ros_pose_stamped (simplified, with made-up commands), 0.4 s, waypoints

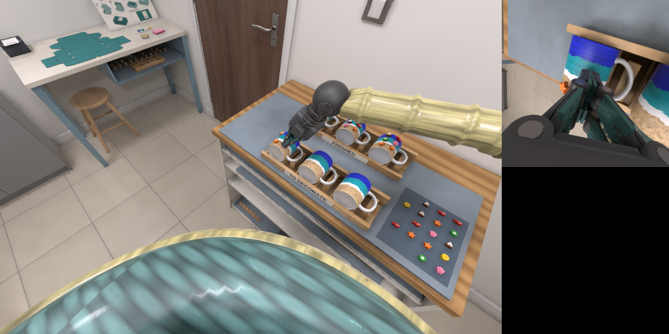R 618 186 922, 9 38 -92, -20 -90 -39, 0. Base. Camera 113 37 1438, 52 31 -80, 52 -86 0
pose: {position: {x: 0.6177, y: 0.1856, z: 0.9220}, orientation: {x: -0.974, y: 0.109, z: -0.026, w: 0.199}}
gripper: {position: 0.0000}
base: {forward: 0.0000, left: 0.0000, turn_left: 0.000}

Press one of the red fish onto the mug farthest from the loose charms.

pose: {position: {x: 0.6111, y: 0.1424, z: 0.9520}, orientation: {x: -0.972, y: 0.109, z: -0.028, w: 0.205}}
gripper: {position: 0.0340}
base: {forward: -0.0005, left: 0.0000, turn_left: 0.000}
